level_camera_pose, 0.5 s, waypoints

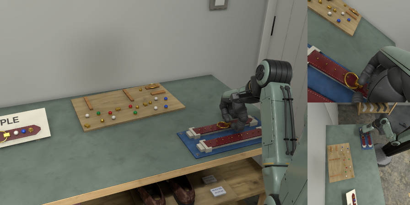R 248 519 798, 0 100 1, -28 -1 96, 7, tips 22 37 129, 24 74 129, 8 52 89, -13 48 80. Base. Camera 1393, 0 48 88, 100 1 0
R562630449500600501472499596007t500500500i500500500m500500500r500500500 B500500500

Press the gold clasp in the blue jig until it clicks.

R562631449500600500472500596008t500499500i499503504
